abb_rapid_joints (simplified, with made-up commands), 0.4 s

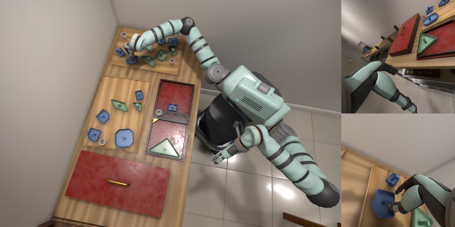R joints 104 126 -83 95 104 -103 113, 418 -676 68, 0 0 -100, 7 -100 0, 13, tips 13 21 104, 13 58 105, 5 37 62. L joints 152 72 -84 132 130 -104 125, 440 96 151, 0 0 -100, -100 0 0, 81, tips 13 10 103, 18 -89 104, 3 -90 105. Torso joints 73. Base. Camera 692 -16 978, -22 -22 -95, -76 65 3
T_ROB_R: MoveAbsJ [104.4,125.8,-82.6,95.0,103.9,-103.2,112.6], v10, fine, tool0;
T_ROB_R: g_MoveTo 13.3;
T_ROB_R: Set_thumb [12.9,21.2,104.3];
T_ROB_R: Set_index [13.0,57.6,105.2];
T_ROB_R: Set_middle [4.8,36.6,62.3];
T_ROB_L: MoveAbsJ [152.1,72.1,-83.9,131.9,130.1,-104.4,124.9], v10, fine, tool0;
T_ROB_L: g_MoveTo 80.6;
T_ROB_L: Set_thumb [12.7,10.3,103.3];
T_ROB_L: Set_index [17.8,-89.0,104.3];
T_ROB_L: Set_middle [3.5,-89.5,105.2];
Set_torso [73.4];
Set_base [0.0,0.0,0.0];

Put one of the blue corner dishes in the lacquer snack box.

T_ROB_R: MoveAbsJ [104.2,125.9,-82.8,95.3,103.6,-102.6,112.8], v10, fine, tool0;
T_ROB_R: g_MoveTo 13.6;
T_ROB_R: Set_thumb [13.0,21.1,104.3];
T_ROB_R: Set_index [13.0,57.6,105.1];
T_ROB_R: Set_middle [4.4,36.7,61.9];
